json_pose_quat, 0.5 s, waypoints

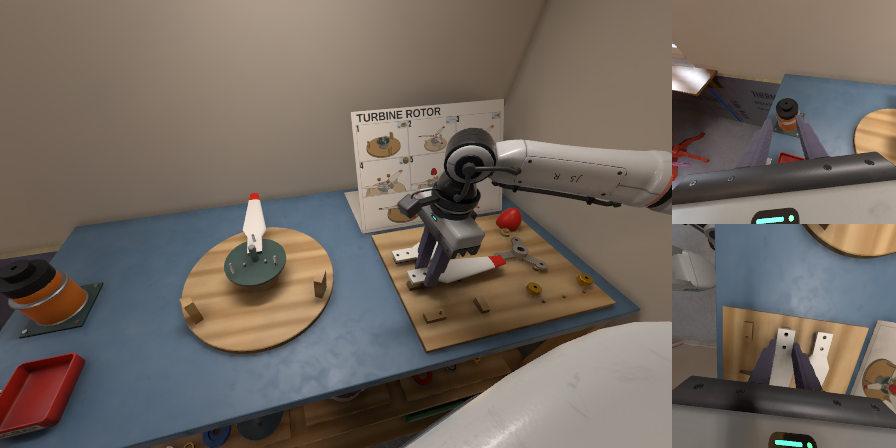R 357 -361 56, 0 0 -100, 97 -25 0, 29. L 542 304 225, 74 9 -67, 12 -99 0, 43. Base. Head -28 42. Camera 144 -39 492, 66 -35 -67, -47 -88 0
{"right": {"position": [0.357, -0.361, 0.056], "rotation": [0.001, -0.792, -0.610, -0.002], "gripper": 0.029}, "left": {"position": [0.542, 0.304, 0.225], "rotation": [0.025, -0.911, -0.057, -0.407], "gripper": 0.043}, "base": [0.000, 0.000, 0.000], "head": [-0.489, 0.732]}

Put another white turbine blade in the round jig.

{"right": {"position": [0.376, -0.323, 0.117], "rotation": [0.001, -0.868, -0.496, 0.001], "gripper": 0.000}}
